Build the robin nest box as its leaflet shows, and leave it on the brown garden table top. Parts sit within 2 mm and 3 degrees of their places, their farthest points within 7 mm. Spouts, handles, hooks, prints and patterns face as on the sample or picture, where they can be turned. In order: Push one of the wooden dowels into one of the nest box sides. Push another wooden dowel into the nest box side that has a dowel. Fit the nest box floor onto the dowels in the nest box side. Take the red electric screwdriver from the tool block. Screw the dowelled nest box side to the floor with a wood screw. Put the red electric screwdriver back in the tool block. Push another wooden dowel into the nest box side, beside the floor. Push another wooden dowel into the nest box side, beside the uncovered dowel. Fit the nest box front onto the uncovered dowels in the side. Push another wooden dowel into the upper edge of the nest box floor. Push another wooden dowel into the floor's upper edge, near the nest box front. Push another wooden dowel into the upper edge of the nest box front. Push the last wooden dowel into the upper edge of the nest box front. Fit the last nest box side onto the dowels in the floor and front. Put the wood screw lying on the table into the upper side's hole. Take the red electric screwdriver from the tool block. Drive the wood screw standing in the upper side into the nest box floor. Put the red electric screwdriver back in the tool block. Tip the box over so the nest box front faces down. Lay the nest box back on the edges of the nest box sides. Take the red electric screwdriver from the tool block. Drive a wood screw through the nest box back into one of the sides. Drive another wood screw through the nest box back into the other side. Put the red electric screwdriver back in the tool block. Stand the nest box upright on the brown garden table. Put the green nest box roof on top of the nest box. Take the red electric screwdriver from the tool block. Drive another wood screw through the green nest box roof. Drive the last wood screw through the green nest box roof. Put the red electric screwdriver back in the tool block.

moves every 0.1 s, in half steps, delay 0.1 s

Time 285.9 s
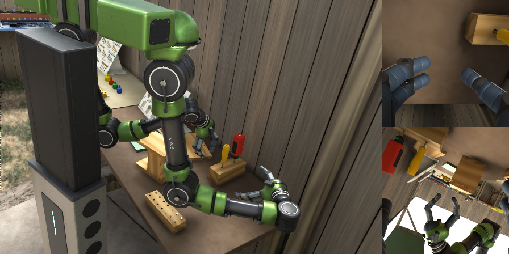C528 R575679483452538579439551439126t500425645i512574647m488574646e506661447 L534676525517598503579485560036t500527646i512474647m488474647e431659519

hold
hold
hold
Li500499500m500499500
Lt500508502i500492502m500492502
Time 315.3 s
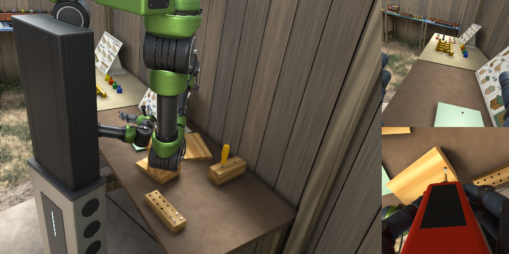C528 R498644546500600500532500405035t500474645i512526646m488526646e492644466 L449669592445502583583488555126t500575646i512426647m488426646e385643516

hold
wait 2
Rt500537481
hold
hold
R501498497 L501498497
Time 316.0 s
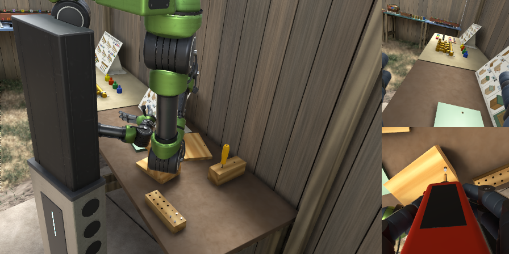C528 R498646546500600500532500405035t500474645i512526646m488526646e492645463 L449669592445502583583488555126t500575646i512426647m488426646e385643516

R501500497
L500498496
hold
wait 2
R499504496501500497500
R499512496
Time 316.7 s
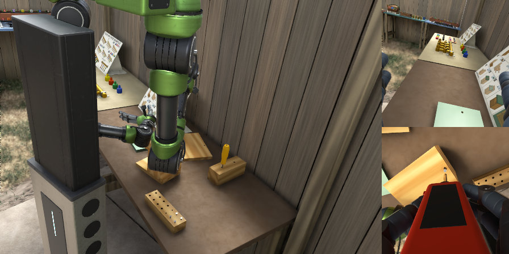C528 R498646546500600500532500405035t500474645i512526646m488526646e492645463 L449669591445502583583488555126t500575646i512426647m488426646e385643517

R499518496
R499520496
R499520496
R499522496
R499524496
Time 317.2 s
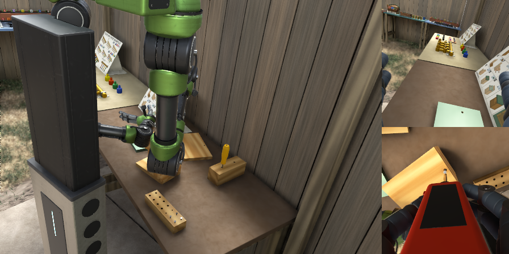C528 R498649545501600500532500405035t500474645i512526646m488526646e491645460 L449669591445502583583488555126t500575646i512426647m488426646e385643517

R499524498
R499526498
R499526498
R499524498
R499526496
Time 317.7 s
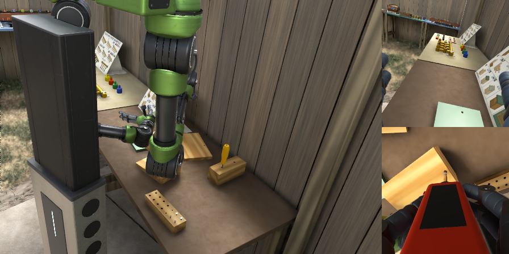C528 R498654546501600501532500405035t500474645i512526646m488526646e491645457 L449669591445502583583488555126t500575646i512426647m488426646e385643517

Rt500538480
Rt500539479
R501520497 L503500501
Rt500540477i500467486m500467486
Rm500466486
